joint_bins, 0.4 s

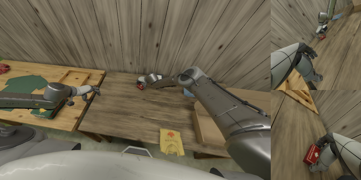R joints 78 13 -131 50 24 4 86, 743 49 25, 9 -4 -100, 58 81 2, 67, tips 12 9 134, 25 92 135, 6 93 136, -11 89 131. L joints 40 100 -91 127 -18 -12 94, 442 366 184, 8 -5 -100, -85 51 -9, 68, tips 12 -9 134, 25 -93 136, 7 -94 135, -12 -94 131. Torso joints 843. Base. Head 9 52. Camera 131 14 735, 61 9 -79, 15 -99 0

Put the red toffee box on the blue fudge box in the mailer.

140 136 127 147 128 124 133 129 128 129 127 128 128 128 128 128 128 128 128 128 128 128 128 128 128 128 128 169 128 128 128 128 128 128 128 128 128 128 128 128 128 128 128 128 128 128
